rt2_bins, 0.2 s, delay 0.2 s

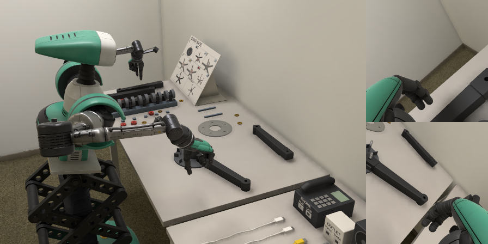R 349 -452 184, 0 0 -100, 96 27 0, 50, tips 15 14 124, 23 79 125, 6 79 125, -10 40 66, -22 39 60. L 462 648 104, 0 -1 -100, -10 -99 1, 50, tips 15 -15 124, 24 -79 125, 6 -80 125, -10 -40 66, -22 -39 60. Base. Camera -97 -1513 954, 31 83 -46, 93 -37 -3

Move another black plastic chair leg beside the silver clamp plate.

0 128 128 128 128 128 126 121 128 128 128 128 128 128 128 128 128 128 128 128 128 128 128 128 128 128 128 128 129 123 128 128 128 128 128 128 128 128 128 128 128 128 128 128 128 128 128 128
